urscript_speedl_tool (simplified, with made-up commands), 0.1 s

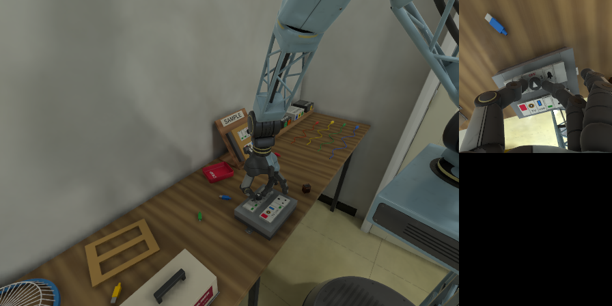R 99 551 607, 0 100 -1, 90 0 44, 25, tips 0 -26 175, 30 95 176, 0 22 178, -30 95 176. Camera 1431, -1 53 85, 100 2 0

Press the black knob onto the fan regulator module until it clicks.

speedl(in_tool([0.000, 0.000, 0.000, 0.00, 0.00, 0.00]), a=5)
rq_move(207)
set_thumb([0.000, 0.000, 0.000])
set_index([0.000, 0.081, -0.045])
set_middle([0.000, 0.016, 0.001])
set_ring([0.000, 0.092, -0.051])
